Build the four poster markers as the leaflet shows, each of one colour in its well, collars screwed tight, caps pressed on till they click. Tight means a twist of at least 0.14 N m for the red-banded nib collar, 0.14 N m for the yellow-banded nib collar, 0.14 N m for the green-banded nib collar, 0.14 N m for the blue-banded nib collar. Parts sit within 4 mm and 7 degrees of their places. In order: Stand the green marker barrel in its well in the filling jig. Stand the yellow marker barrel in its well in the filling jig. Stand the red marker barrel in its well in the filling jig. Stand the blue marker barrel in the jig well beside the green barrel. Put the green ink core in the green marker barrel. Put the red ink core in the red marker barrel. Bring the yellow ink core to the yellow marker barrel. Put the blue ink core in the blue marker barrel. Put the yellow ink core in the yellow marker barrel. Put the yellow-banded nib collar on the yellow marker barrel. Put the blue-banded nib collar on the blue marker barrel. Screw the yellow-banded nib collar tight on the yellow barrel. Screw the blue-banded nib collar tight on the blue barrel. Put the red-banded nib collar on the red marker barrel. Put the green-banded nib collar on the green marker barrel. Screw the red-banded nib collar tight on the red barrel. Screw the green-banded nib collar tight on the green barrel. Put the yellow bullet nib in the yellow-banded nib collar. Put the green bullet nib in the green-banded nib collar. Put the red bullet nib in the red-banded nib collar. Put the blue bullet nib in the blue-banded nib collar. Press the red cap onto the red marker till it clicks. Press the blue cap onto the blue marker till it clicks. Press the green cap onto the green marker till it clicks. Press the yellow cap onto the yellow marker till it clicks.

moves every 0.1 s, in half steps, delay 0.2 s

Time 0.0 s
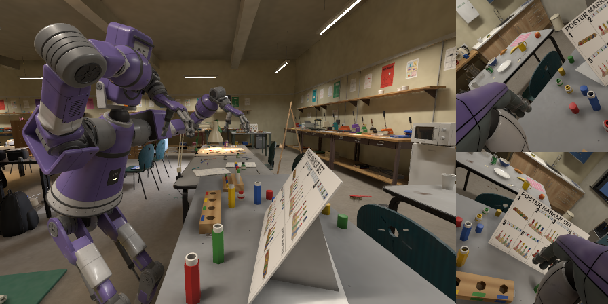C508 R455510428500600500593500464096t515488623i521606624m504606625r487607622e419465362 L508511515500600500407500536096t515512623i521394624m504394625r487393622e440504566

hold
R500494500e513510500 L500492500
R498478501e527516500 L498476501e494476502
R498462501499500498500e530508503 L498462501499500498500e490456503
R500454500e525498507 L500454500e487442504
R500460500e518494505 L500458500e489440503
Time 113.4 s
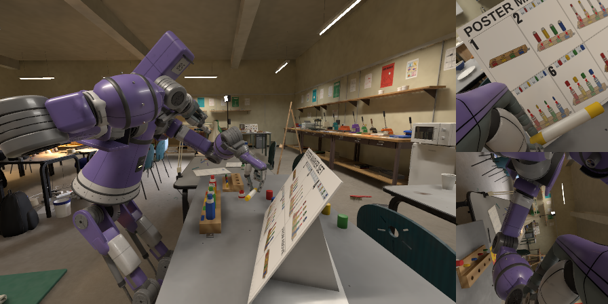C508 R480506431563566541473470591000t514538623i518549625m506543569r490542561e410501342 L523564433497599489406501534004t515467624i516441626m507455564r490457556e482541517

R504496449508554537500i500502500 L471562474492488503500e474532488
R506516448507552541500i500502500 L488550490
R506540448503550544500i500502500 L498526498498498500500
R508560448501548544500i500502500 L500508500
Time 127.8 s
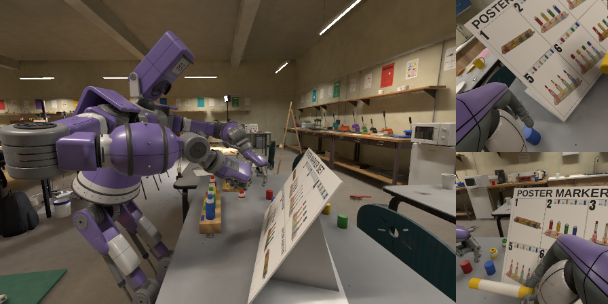C508 R507549405506577564600495497003t515535624i515560626m507545564r489543557e412511343 L526560455501600500418501558029t515484624i515423625m507457574r490460566e488512543

R484472537519442468500 L408418542500526502500
R482474537517444467500 L409430541500526502500
R482474537517446465500e542542521 L423450535502520502500
R482478537514448463500e544536523 L445470523502514502500
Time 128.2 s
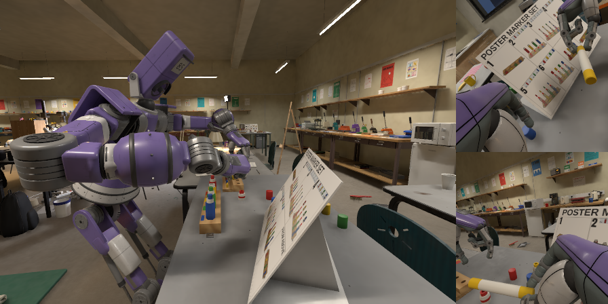C508 R503543413491567573590474534003t514535624i515560626m507545564r489543557e416518345 L508542463501600499429501571029t515484624i515423625m507457574r490460566e483502556

R482478537510450460500 L469486511
R482478537509450458500
R482480537507452456500
R480480538506456452500 L500500500
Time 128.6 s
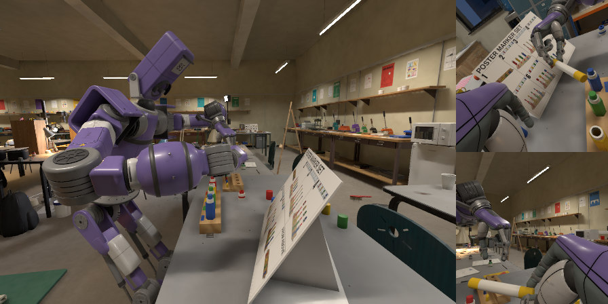C508 R498538421481564574560447561003t514535624i515560626m507545564r489543557e425526350 L495534468501600500437501578029t515484624i515423625m507457574r490460566e478499562

R478480538504458451500
R478480540504460449500
R478482540501462447500e538502524
R478482538501464447500e534496521
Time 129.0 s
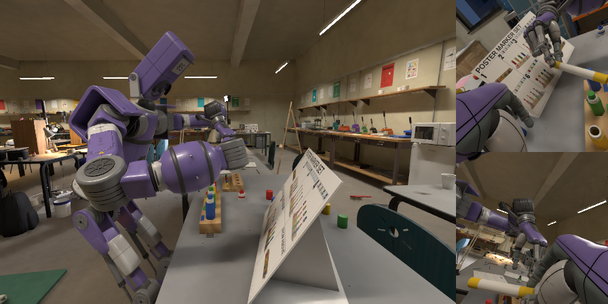C508 R493533429479568570514431571003t514535624i515560626m507545564r489543557e435532357 L495534469500600500437500578029t515484624i515423625m507457574r490460566e478499562

R476484536501468445500e527496518
R476484536499470441500
R475486534499474441500
R475490534499478441500
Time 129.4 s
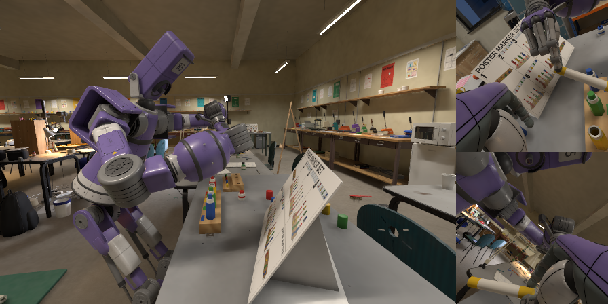C508 R489530438490574567467434568003t514535624i515560626m507545564r489543557e442532362 L495534469500600500437500578029t515484624i515423625m507457574r490460566e478498562

R475494534496480440500
R477498534496482438500e504496499 L500500500
R479506530496486440500
R480516526497490442500
